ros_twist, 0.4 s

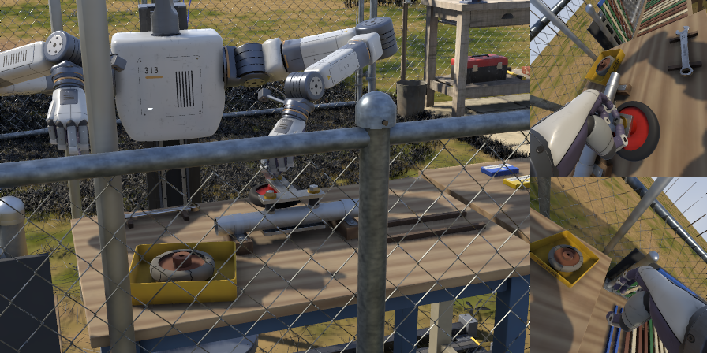R 609 -205 223, 0 0 -100, 100 0 0, 45, tips 15 17 124, 24 76 126, 6 77 125, -10 40 66, -21 39 59. L 469 212 102, 0 0 -100, -73 68 0, 5, tips 18 -33 106, 18 -60 108, 7 -45 63, -10 -42 56, -22 -41 51. Base. Camera 2090 -86 651, -94 16 -31, 17 98 -2

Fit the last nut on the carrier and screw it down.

right_twist: {linear: {x: 0.000, y: 0.000, z: 0.000}, angular: {x: 0.00, y: 0.00, z: 0.00}}
right_gripper: {position: 0.045}
right_thumb: {thumb_x: 0.000, thumb_y: 0.000, thumb_z: 0.000}
right_index: {index_x: 0.000, index_y: 0.000, index_z: 0.000}
right_middle: {middle_x: 0.000, middle_y: 0.000, middle_z: 0.000}
right_ring: {ring_x: 0.000, ring_y: 0.000, ring_z: 0.000}
right_little: {little_x: 0.000, little_y: 0.000, little_z: 0.000}
left_twist: {linear: {x: 0.002, y: -0.005, z: -0.001}, angular: {x: 0.00, y: 0.01, z: -1.50}}
left_gripper: {position: 0.000}
left_thumb: {thumb_x: 0.000, thumb_y: 0.000, thumb_z: 0.000}
left_index: {index_x: 0.000, index_y: 0.000, index_z: 0.000}
left_middle: {middle_x: 0.000, middle_y: 0.000, middle_z: 0.000}
left_ring: {ring_x: 0.000, ring_y: 0.000, ring_z: 0.000}
left_little: {little_x: 0.000, little_y: 0.000, little_z: 0.000}
cmd_vel: {linear: {x: 0.000, y: 0.000}, angular: {z: 0.000}}
